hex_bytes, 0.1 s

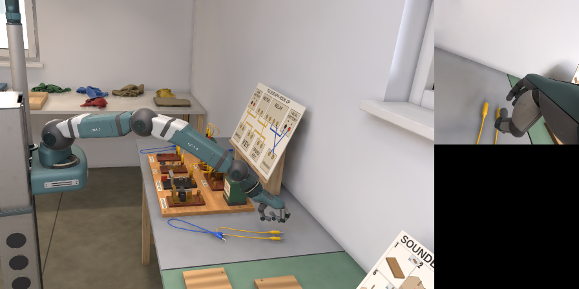R 251 696 1192, 17 98 7, 93 -14 -33, 11, tips 18 29 106, 17 66 107, 6 43 74. Base. Camera 755, 2 33 94, 100 -7 0

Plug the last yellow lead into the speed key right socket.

7EA7FD8028018A38F3E2B800800800800800800800800800800800800
